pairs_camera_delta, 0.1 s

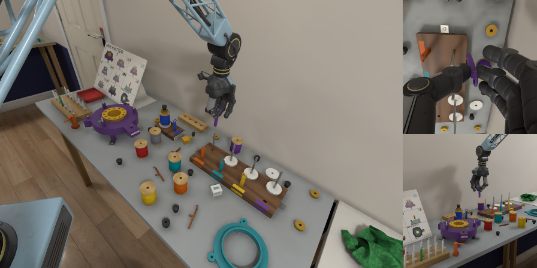R 65 -86 822, -3 74 68, 65 -50 57, 3, tips 0 -9 173, 30 26 178, 0 17 176, -30 26 178. Base. Camera 645, 8 -77 -63

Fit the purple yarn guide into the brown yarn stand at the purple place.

position x=+34 y=+30 z=-45 rotation rx=+0.0 ry=-0.4 rz=-0.3 grip=-3 thumb thumb_x=+0 thumb_y=+9 thumb_z=-4 index index_x=+0 index_y=+1 index_z=+1 middle middle_x=+0 middle_y=-13 middle_z=-5 ring ring_x=+0 ring_y=+0 ring_z=+0 | base forward=+0 left=+0 turn_left=+0.0
